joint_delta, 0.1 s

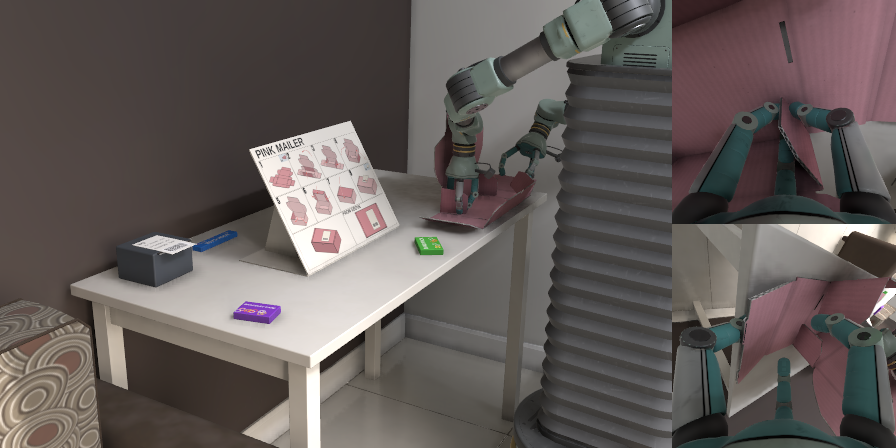R joints 21 35 -17 66 109 -95 -62, 467 -282 803, 9 67 -74, 9 74 67, 69, tips 0 -42 146, 37 22 146, -37 21 147. L joints 60 10 -99 69 87 -80 20, 482 32 776, 2 0 -100, -36 93 0, 1, tips 0 15 145, 5 2 145, -5 2 145. Torso joints 493. Base. Camera -510 1855 1373, 59 -75 -30, -79 -61 0

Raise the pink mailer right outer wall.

R502479479526491499516501t500500500i500500499m500500499 L485492503464501517468509t500485493i478508486m522508486
